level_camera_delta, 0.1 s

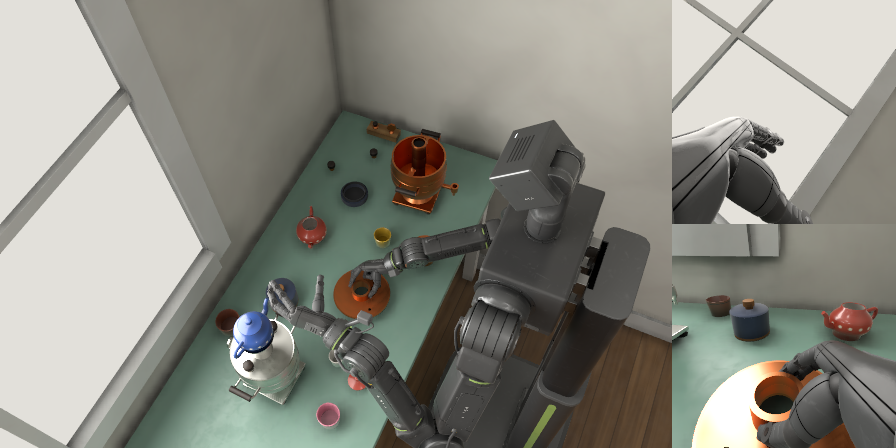R -77 1696 856, -39 77 -51, -80 0 61, 49, tips 13 11 104, 19 74 107, 4 71 105, -8 34 48, -18 34 44. L -184 1165 608, -27 -2 96, 92 29 26, 81, tips 13 10 103, 18 -89 104, 3 -90 105, -11 -90 102, -24 -88 86. Base. Camera 1748, -8 84 54, 100 9 0

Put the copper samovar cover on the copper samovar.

R514445538500498500485t501527493i500496500m500478494r499501499l500501499 L501500500500500500500 B500500500
